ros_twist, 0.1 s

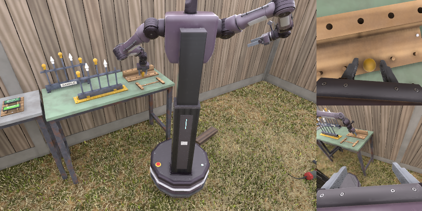R 265 -486 1184, 45 74 -49, 86 -52 0, 110. L 523 339 821, 35 9 -93, 25 -97 0, 52. Base. Camera -1188 164 1615, 83 1 -56, 1 -100 0

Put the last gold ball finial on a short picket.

right_twist: {linear: {x: 0.000, y: 0.000, z: 0.000}, angular: {x: 0.00, y: 0.00, z: 0.00}}
right_gripper: {position: 0.110}
left_twist: {linear: {x: 0.006, y: 0.003, z: 0.001}, angular: {x: -0.07, y: 0.01, z: -0.01}}
left_gripper: {position: 0.012}
cmd_vel: {linear: {x: 0.000, y: 0.000}, angular: {z: 0.00}}
